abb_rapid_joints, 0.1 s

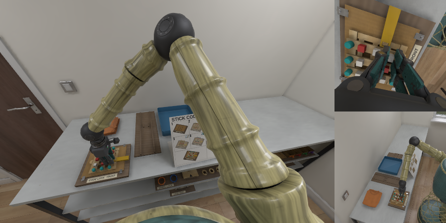R joints 127 -6 50 109 -56 -43 0, 550 201 911, 0 0 -100, -100 8 0, 14. Torso joints 637. Base. Camera 134 -23 1500, 77 -21 -60, -27 -96 0
MoveAbsJ [127.0,-5.6,50.0,109.1,-56.1,-43.4,0.4], vmax, fine, tool0;
g_MoveTo 14.3;
Set_torso [637.1];
Set_base [0.0,0.0,0.0];

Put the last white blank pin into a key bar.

MoveAbsJ [126.8,-5.9,49.6,109.1,-56.3,-42.9,0.5], vmax, fine, tool0;
g_MoveTo 0.5;
